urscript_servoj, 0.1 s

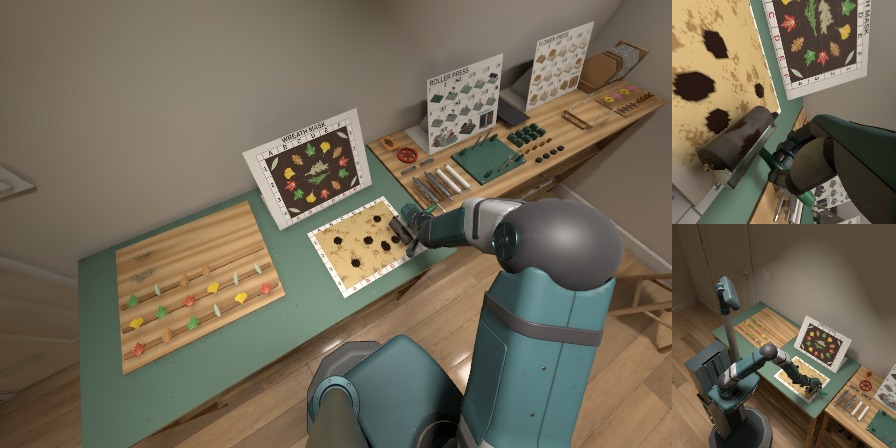R joints -51 43 114 -25 -49, 443 448 71, 57 -2 -82, 3 100 0, 10, tips 15 33 124, 24 58 125, 6 59 125. Torso joints 653. Base. Head 58 60. Camera -24 230 788, 26 42 -87, 85 -53 0
servoj([-0.8898, 0.7467, 1.9811, -0.4421, -0.8542])
rq_move(228)
set_thumb([0.015, 0.033, 0.124])
set_index([0.024, 0.058, 0.125])
set_middle([0.006, 0.059, 0.125])
set_torso([0.653])
set_base([0.000, 0.000, 0.0000])
set_head([1.0120, 1.0467])

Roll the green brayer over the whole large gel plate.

servoj([-0.8546, 0.7498, 1.9488, -0.4467, -0.9063])
rq_move(255)
set_thumb([0.018, 0.056, 0.115])
set_index([0.022, 0.046, 0.121])
set_middle([0.005, 0.048, 0.120])
set_base([0.000, 0.000, -0.0005])
set_head([1.0104, 1.0469])
